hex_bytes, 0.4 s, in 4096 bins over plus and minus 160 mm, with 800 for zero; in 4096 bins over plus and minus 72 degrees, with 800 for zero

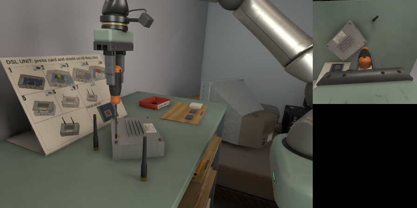R -103 93 542, 0 100 0, -36 0 -93, 31. Base. Camera 322, 1 28 96, 100 -4 0

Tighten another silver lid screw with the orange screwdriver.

8107FC88A803800B66CD4800800800
